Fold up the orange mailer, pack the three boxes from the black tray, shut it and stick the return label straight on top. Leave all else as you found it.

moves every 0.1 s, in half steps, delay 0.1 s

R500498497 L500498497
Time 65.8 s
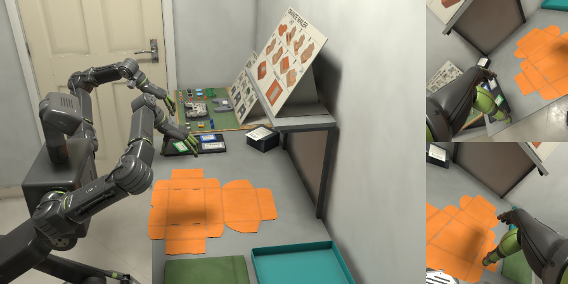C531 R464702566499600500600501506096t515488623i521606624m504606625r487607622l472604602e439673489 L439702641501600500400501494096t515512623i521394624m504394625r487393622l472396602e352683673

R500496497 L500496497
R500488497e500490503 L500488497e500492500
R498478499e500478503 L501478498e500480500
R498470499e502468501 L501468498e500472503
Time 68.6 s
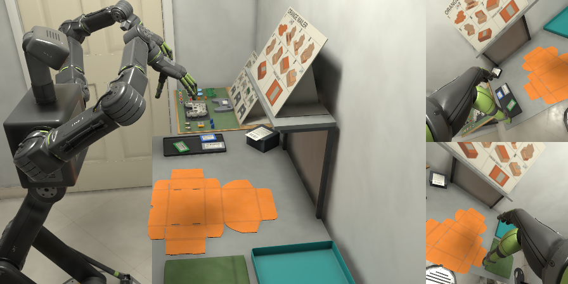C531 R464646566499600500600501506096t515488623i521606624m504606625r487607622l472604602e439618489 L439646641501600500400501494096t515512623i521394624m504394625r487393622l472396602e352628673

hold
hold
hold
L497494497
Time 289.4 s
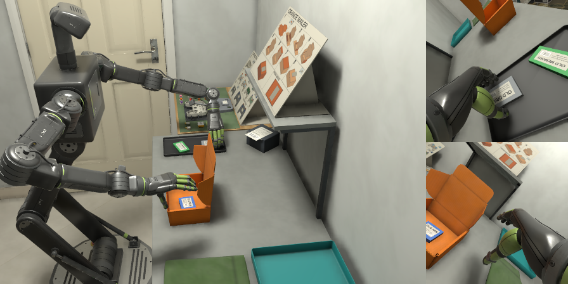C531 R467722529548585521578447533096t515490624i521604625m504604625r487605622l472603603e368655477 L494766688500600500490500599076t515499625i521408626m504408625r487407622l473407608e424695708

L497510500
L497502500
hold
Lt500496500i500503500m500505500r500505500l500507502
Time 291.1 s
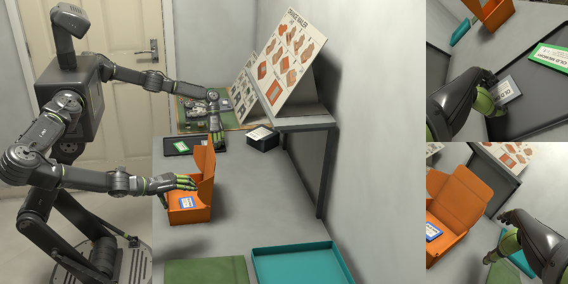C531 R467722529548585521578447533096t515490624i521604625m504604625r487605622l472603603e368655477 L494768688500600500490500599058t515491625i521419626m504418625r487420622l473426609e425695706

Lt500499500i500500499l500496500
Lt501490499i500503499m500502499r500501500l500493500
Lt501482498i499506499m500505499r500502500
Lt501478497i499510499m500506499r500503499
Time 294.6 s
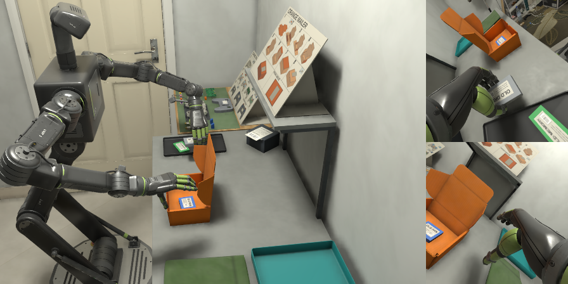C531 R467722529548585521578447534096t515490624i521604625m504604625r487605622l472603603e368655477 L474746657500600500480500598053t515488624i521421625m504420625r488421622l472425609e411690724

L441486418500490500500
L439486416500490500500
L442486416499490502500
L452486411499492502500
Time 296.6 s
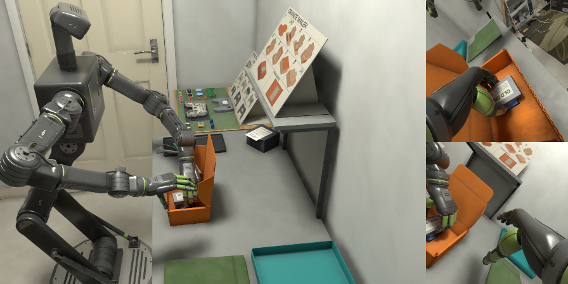C531 R467722529548585521578447533096t515490624i521604625m504604625r487605622l472603603e368655477 L469761576500600500482500598053t515488624i521421625m504420625r488421622l472425609e432705667

hold
hold
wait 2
L499498502
L503500503
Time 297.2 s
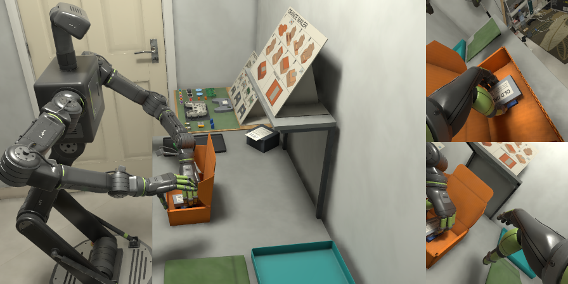C531 R467722528548585521578447533096t515490624i521604625m504604625r487605622l472603603e368655477 L469763576500600500482500598053t515488624i521421625m504420625r488421622l472425609e431706667

L506502502e505492494
L503504503
L499506502
L497506500
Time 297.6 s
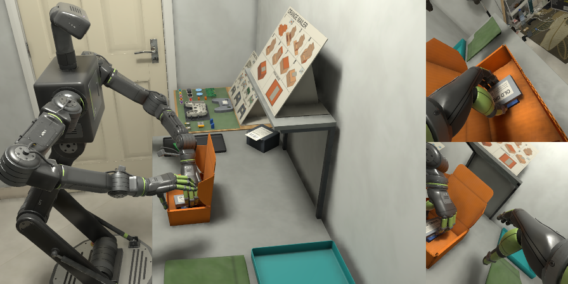C531 R467722528548585521578447533096t515490624i521604625m504604625r487605622l472603603e368655477 L470763576500600500482500598053t515488624i521421625m504420625r488421622l472425609e432705666

L499506502
L499496502
L497496503t501479497i500512499
hold
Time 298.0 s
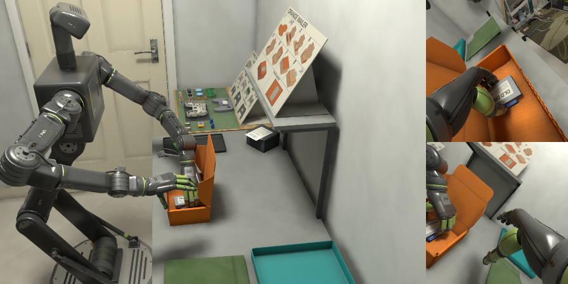C531 R467722529548585521578447534096t515490624i521604625m504604625r487605622l472603603e368655477 L470764576500600500482500598053t515488624i521421625m504420625r488421622l472425609e432705666

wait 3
Lt501477497i500513499m500507499r500504499
Lt502466493i500519497m500510498r500505499
Lt502467493i500518497m500509498
Lt501475496i500513498m500507499r500503500
Lt500483498i500509499m500505499r500502500
Lt500493500i500504500m500502500r500501500
Lt500501500i500499500m500499500r500499500l500499500
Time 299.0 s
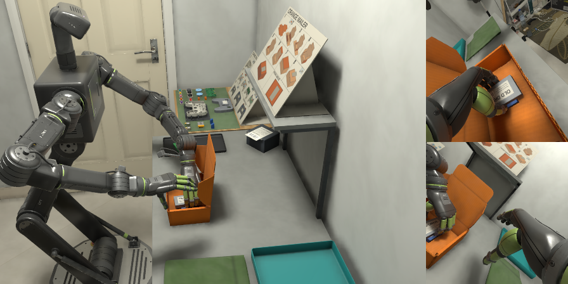C531 R467722528548585521578447533096t515490624i521604625m504604625r487605622l472603603e368655477 L470764576500600500482500598052t515488624i522421626m504421625r488421622l472425609e432705666

Lt500502500i500497500m500497500r500497500l500497500
Lt500504500i500495500m500495500r500495500l500495500
Lt500510500i500488500m500489500r500489500l500486499
Lt500508500i499490500m500491500
Lt500504500i499494500
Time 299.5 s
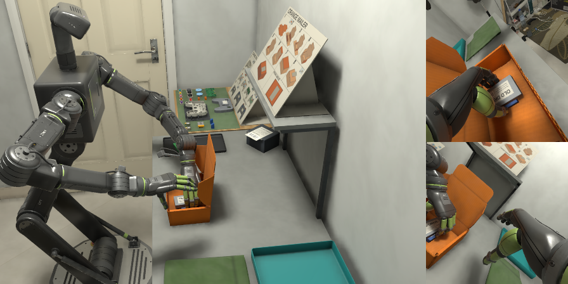C531 R467722528548585521578447533096t515490624i521604625m504604625r487605622l472603603e368655477 L470764576500600500482500598070t515496625i522411626m504412625r488412622l472414609e432705666

L499494502
L490460502500498500500i500501499
L481420505501492498500l500499500
L468408520501486498500
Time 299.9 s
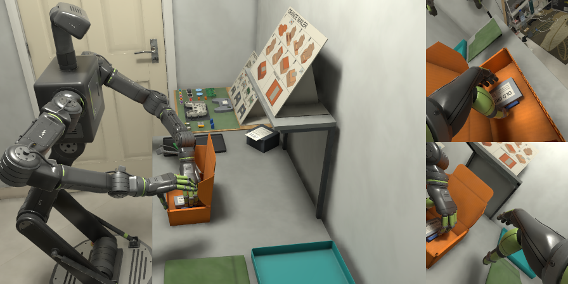C531 R467722528548585521578447533096t515490624i521604625m504604625r487605622l472603603e368655477 L469759576500600500480500598074t515498625i521409625m504409625r487409622l472410609e432704667

L459416541500480500500l500498499
L458444569499478502500
L463470592500482500500
L467486603502484501500l500500501
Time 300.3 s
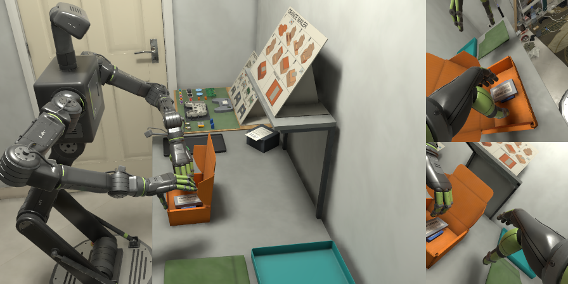C531 R467722528548585521578447533096t515490624i521604625m504604625r487605622l472603603e368655477 L461743587501600500466501594074t515498625i521409625m504409625r488409622l472408608e433701681

L469492604500484503500
L469494607500484503500l500500501
L473492605502482501500l500499500e452484593
L482494597502474501500
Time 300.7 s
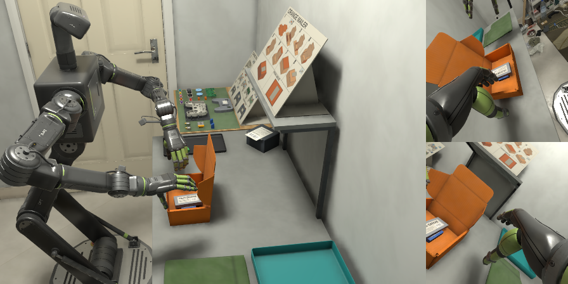C531 R467722529548585521578447534096t515490624i521604625m504604625r487605622l472603603e368655477 L454741610501600500454501589074t515498625i521409625m504409625r488409622l473408608e424701703

L490498588502468501500
L499502577502464501500
L505502566500462500500t500499500
L506502562500462500500
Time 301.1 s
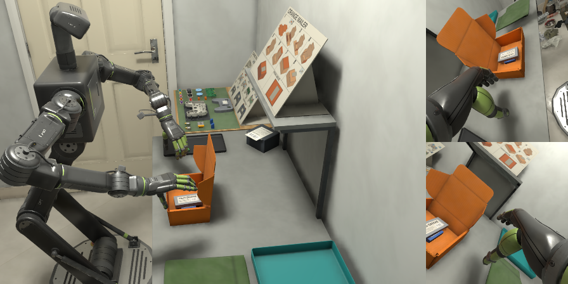C531 R467722529548585521578447533096t515490624i521604625m504604625r487605622l472603603e368655477 L453741628501600500433500574074t515498625i521409625m504409625r488409622l472407608e412699718

L506502559502464501500
L506502559502464501500
L506502559500464500500
L506502559501464498500
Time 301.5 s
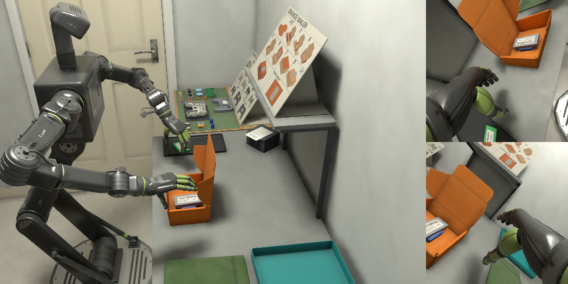C531 R467722529548585521578447533096t515490624i521604625m504604625r487605622l472603603e368655477 L455742641500600500415500553074t515497625i521409625m504409625r488409622l472407608e404698724

L506502559501462498500m500501500l500501500
L506504559500462500500
L506502559500464500500
L504504558502464501500l500501501
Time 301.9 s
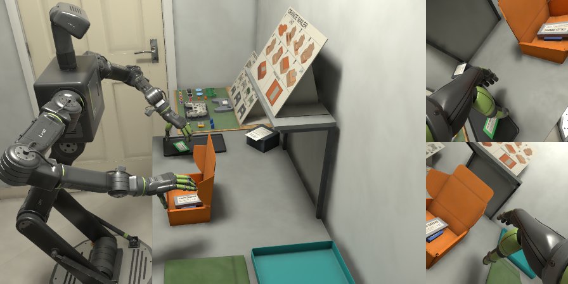C531 R467722529548585521578447533096t515490624i521604625m504604625r487605622l472603603e368655477 L456743654501600500404501526073t515497625i521409625m504409625r488409622l472408608e397697729

L505506556500464500500t500499500i500501500r500501500l500500501e483490512
L505510553500462500500l500501501e485492511
L502512551502462501500l500501500
L500514547502464501500l500499500
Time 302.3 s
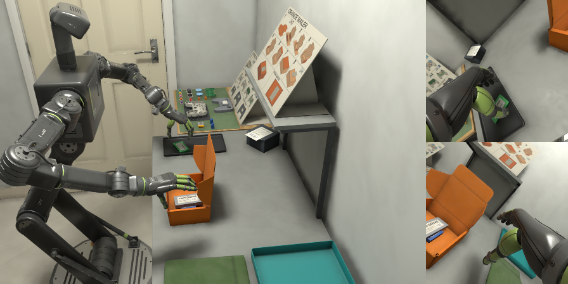C531 R467722529548585521578447533096t515490624i521604625m504604625r487605622l472603603e368655477 L458745666500600500400500498072t515497625i521410625m504409625r488409622l473409609e393695732

L500514547501464498500t500499500m500501500l500499500
L500518547501464498500
L499524546500464500500
L499540538500468500500
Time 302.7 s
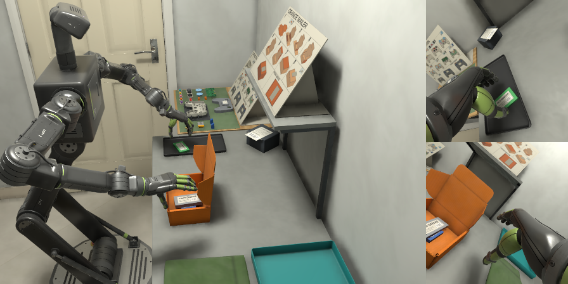C531 R467722529548585521578447533096t515490624i521604625m504604625r487605622l472603603e368655477 L458749677501600500405501470071t515496625i521410625m504410625r488409622l473409608e390696733

L500558531502474501500
L499556517500484500500
L499538507
L499520502
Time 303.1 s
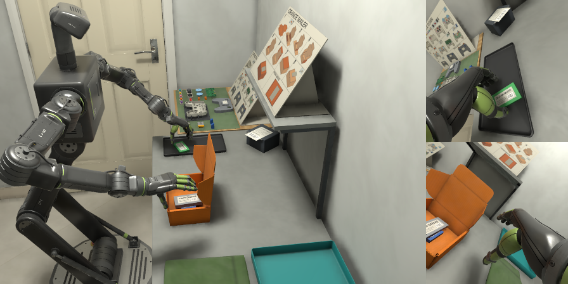C531 R467722529548585521578447534096t515490624i521604625m504604625r487605622l472603603e368655477 L458760682500600500411500455071t515496625i521410625m504410625r488409622l473409609e387700731

L498508499
L499502502
L499500502
hold
hold
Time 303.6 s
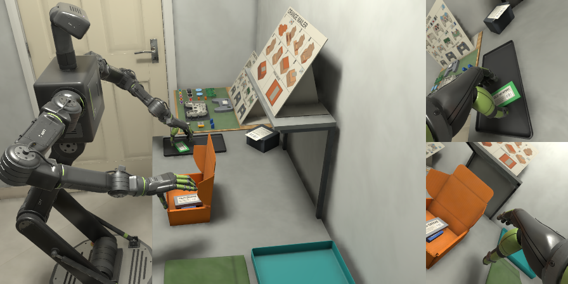C531 R467722529548585521578447533096t515490624i521604625m504604625r487605622l472603603e368655477 L458762682501600500411500455071t515496625i521410625m504410625r488409622l473409609e387701730

L499512502
L499526502
L497528500e502506494
L497520500
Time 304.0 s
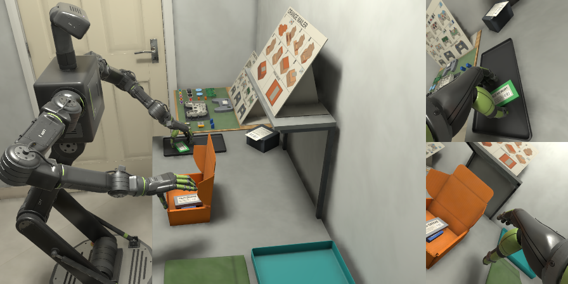C531 R467722529548585521578447533096t515490624i521604625m504604625r487605622l472603603e368655477 L458766682500600500411500455071t515496625i521410625m504410625r488409622l473409609e387703730

L500510500
hold
hold
L499498502t500496500i500507500m500505500r500505500l500505501
Ll500505501
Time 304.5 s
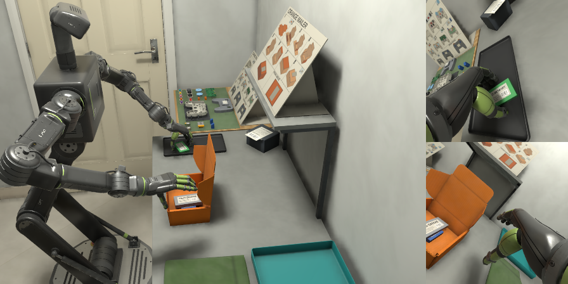C531 R467722529548585521578447533096t515490624i521604625m504604625r487605622l472603603e368655477 L458768682501600500411500455071t515496625i521410625m504410625r488409622l473409609e387703729

Lt500496500i500507500m500505500r500505500l500504500
Lt500496500i500506500m500505500r500505500l499499499
Lt500496500i500506500m500505500r500505500l499497498
Lt500496500i500505500m500505500r500505500l499496498
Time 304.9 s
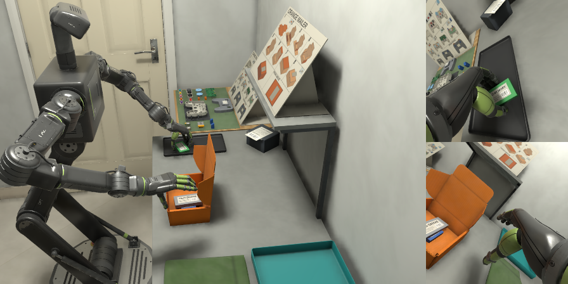C531 R467722529548585521578447534096t515490624i521604625m504604625r487605622l472603603e368655477 L458768682501600500411500455059t515492625i521418625m504416625r488416622l474418611e387703729

Lt500496500i500505500m500505500r500505500l499492498
Lt500496500i500505500m500505500r500505500
Lt500496500m500505500r500505500
Lt500501500i500499500m500505500r500505500
